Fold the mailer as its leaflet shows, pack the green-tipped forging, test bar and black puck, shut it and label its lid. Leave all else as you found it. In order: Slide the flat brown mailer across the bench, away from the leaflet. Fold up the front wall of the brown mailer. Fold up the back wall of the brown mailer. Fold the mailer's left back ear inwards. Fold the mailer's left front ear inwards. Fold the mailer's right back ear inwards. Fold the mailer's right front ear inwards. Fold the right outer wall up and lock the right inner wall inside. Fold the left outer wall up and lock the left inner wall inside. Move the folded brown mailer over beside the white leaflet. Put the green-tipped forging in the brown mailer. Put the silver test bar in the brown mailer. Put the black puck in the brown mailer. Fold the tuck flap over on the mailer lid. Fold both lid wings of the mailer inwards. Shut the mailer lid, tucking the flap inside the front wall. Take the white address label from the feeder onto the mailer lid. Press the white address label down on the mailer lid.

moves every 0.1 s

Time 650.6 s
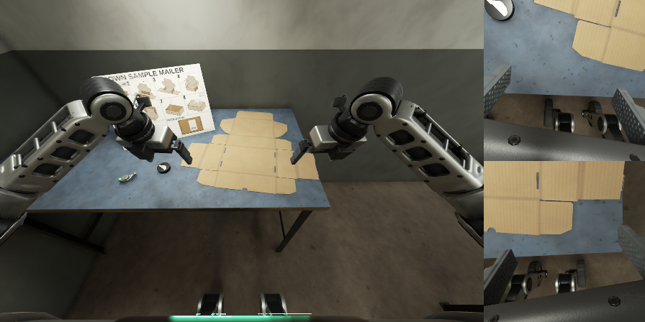C549 R548591329490596524599507513110e604570274 L446591329510596524599493487110e390569274 E500549

R503506512502502499500 L502505512502500500500
R506513525505504499487 L504511526504500500489
R508520537507505499500 L505517539506500500500
R510524543508506499477 L506520546507500501483
R511525547509507498500 L507521549508500501500
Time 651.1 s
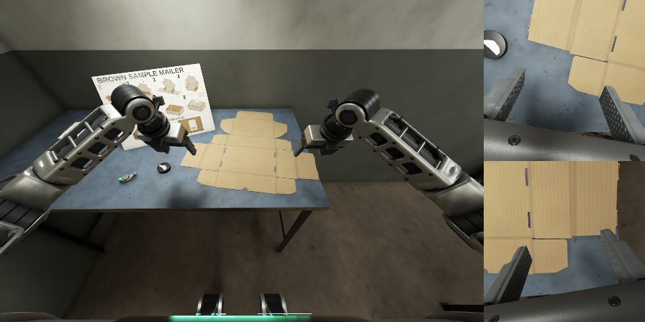C549 R553601346494594535600504505076e601572275 L448599347509594533599495486082e396572278 E500549

R511525547510507498479 L507521550508499500482
R511524547510507498500 L506521550508499500500
R511524547510507498479 L506520550509500500482
R511524548510507498500 L507520550509500501500
R510524546510507498479 L507521550509500501482
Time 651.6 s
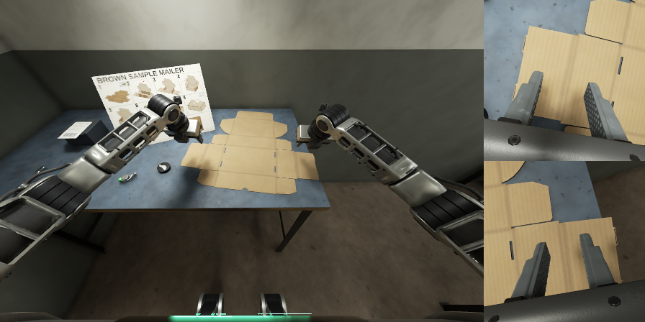C549 R559614371503586550600501492019e593576280 L452611374508588546599498487032e408574287 E500549

R508521540508506498500 L507521550508499500500
R507515531507504499487 L506520548508499500483
R504507517 L506517541507500500500
R501502505 L505512532506500500500
L502506518
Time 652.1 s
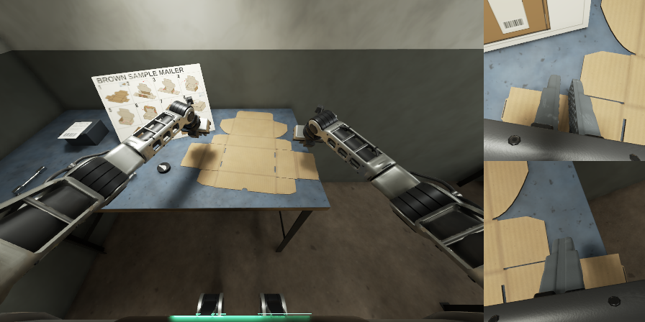C549 R561620382507582557599500488000e585577285 L455620395508583556599500487011e425571296 E500549

L500502506502500500500
L500500501
L500500500500500500489
hold
hold
